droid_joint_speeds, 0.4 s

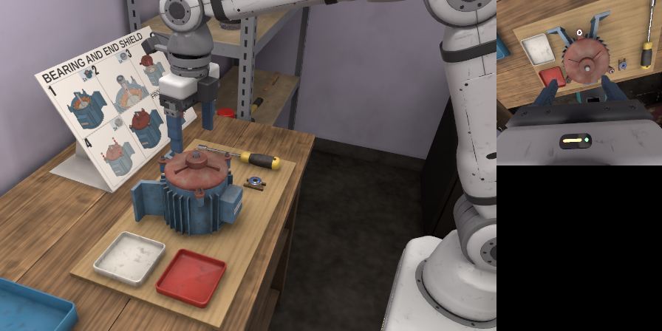R joints -12 20 87 0 74 14, 585 110 233, -1 0 -100, -3 -100 0, 85. Torso joints 395. Camera 227 622 602, 35 -74 -57, -89 -46 5

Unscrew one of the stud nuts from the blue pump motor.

[-0.09, -0.04, 0.13, -0.01, -0.09, 1.61, 0.70, 0.000]
